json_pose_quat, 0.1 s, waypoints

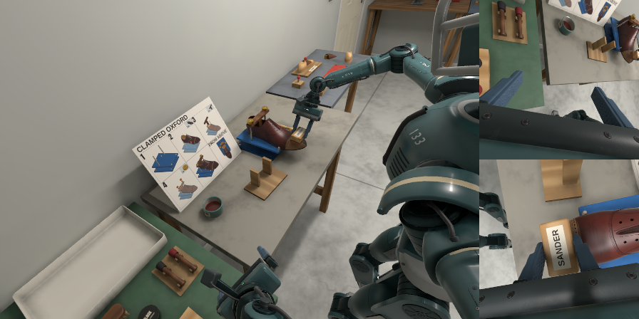R 502 -239 973, 8 48 -87, 100 0 9, 43. L 332 413 1077, 56 -48 -68, -29 -88 38, 110. Base. Camera 151 592 1634, 48 -57 -66, -81 -58 -9
{"right": {"position": [0.502, -0.239, 0.973], "rotation": [0.146, -0.676, -0.693, -0.206], "gripper": 0.043}, "left": {"position": [0.332, 0.413, 1.077], "rotation": [0.235, 0.914, -0.075, 0.323], "gripper": 0.110}, "base": [0.000, 0.000, 0.000]}

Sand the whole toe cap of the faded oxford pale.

{"right": {"position": [0.474, -0.242, 0.966], "rotation": [0.136, -0.673, -0.694, -0.215], "gripper": 0.033}, "left": {"position": [0.332, 0.412, 1.077]}}
